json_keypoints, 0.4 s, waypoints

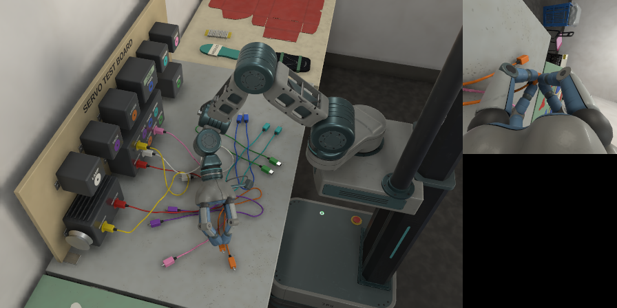R 381 430 900, -36 77 -52, 48 63 60, 8, tips 0 -18 154, 7 0 152, 0 9 153, -20 0 155. Base. Camera 223 992 1932, 15 -63 -76, -97 -24 1
{"arm": {"points": [423.8, 337.0, 962.7, 374.3, 421.0, 891.4, 387.6, 438.5, 908.0], "thumb": [0.0, -18.0, 154.2], "index": [7.3, 0.0, 152.3], "middle": [0.0, 8.6, 152.6], "ring": [-20.2, 0.0, 155.1]}, "base": [0.0, 0.0, 0.000]}

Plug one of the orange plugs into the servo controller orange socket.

{"arm": {"points": [396.9, 270.3, 999.2, 388.9, 364.9, 925.1, 403.0, 373.0, 936.7], "thumb": [0.0, 11.3, 133.8], "index": [-30.0, 0.0, 115.8], "middle": [0.0, -29.4, 116.1], "ring": [25.7, 0.0, 116.1]}}
